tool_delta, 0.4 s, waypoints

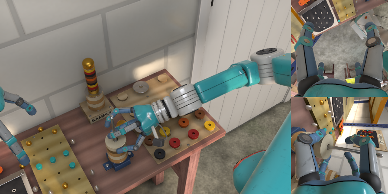R -100 697 496, -91 31 -28, -41 -65 64, 60, tips 0 -48 123, 26 0 121, 0 26 121, -41 0 123. L -261 445 313, 0 100 0, 61 0 79, 126, tips 0 73 123, 73 0 123, 0 -73 123, -73 0 123. Camera 819, -1 74 67, 100 2 0

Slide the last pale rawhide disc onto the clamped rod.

R492492504500500500507t500498500i506500500m500506500r497500500 L500500500
